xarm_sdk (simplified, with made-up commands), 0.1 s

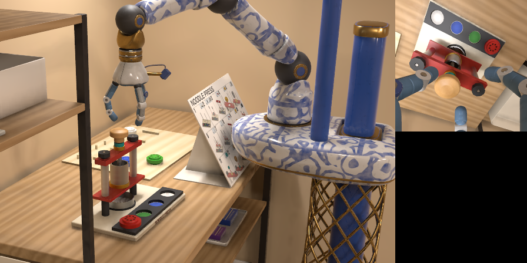R 391 464 282, 0 0 -100, 12 99 0, 68, tips 0 -42 147, 36 21 146, -37 21 146. Base. Camera -263 1782 725, 32 -90 -31, -94 -34 3
arm.set_servo_cartesian([391.2, 463.9, 282.0, -180.0, 0.3, 173.2])
arm.set_gripper_position(408)
arm.move_thumb(0.0, -41.9, 146.9)
arm.move_index(36.4, 21.5, 146.3)
arm.move_middle(-36.7, 20.8, 146.4)
base.move(0.0, 0.0, 0.0)

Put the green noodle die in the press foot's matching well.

arm.set_servo_cartesian([413.5, 416.4, 282.4, -179.7, 0.2, 176.2])
arm.set_gripper_position(407)
arm.move_thumb(0.0, -41.7, 146.9)
arm.move_index(36.0, 21.4, 146.2)
arm.move_middle(-36.5, 20.7, 146.4)
base.move(0.0, 0.1, 0.0)
